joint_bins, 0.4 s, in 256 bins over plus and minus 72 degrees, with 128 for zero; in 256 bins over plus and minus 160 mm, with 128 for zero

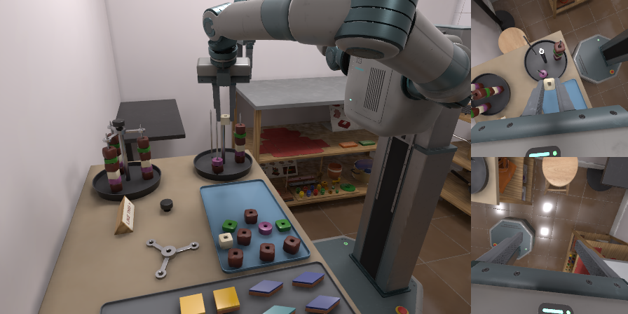R joints -6 114 17 124 -64 85 -142, 408 -444 237, 0 0 -100, 0 -100 0, 128. L joints 113 26 -104 94 -57 72 -42, 595 27 216, -9 -31 -95, -97 25 1, 26. Torso joints 677. Base. Camera 775 837 496, -23 -87 -44, -97 25 1

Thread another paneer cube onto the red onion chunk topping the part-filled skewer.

128 128 128 128 128 128 128 255 127 122 129 122 128 129 128 49 128 128 128 128
